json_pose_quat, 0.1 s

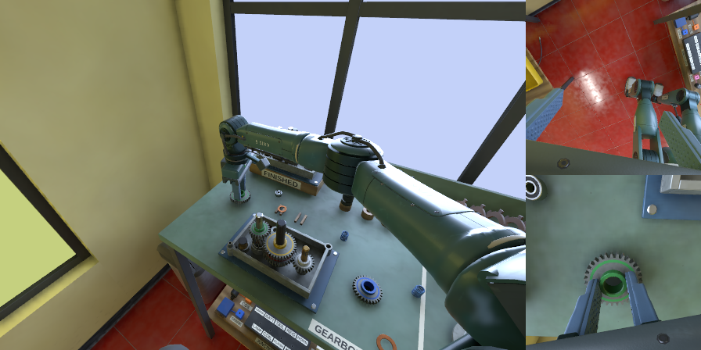R 618 -139 35, 0 0 -100, -80 60 0, 29. L 320 368 270, -1 0 -100, 0 -100 0, 110. Base. Head -20 38. Camera 111 -30 497, 74 -27 -61, -34 -94 0
{"right": {"position": [0.618, -0.139, 0.035], "rotation": [0.002, -0.450, 0.893, -0.001], "gripper": 0.029}, "left": {"position": [0.320, 0.368, 0.270], "rotation": [0.001, 1.000, 0.000, -0.004], "gripper": 0.110}, "base": [0.000, 0.000, 0.000], "head": [-0.350, 0.659]}

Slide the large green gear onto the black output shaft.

{"right": {"position": [0.603, -0.144, 0.076], "gripper": 0.000}}
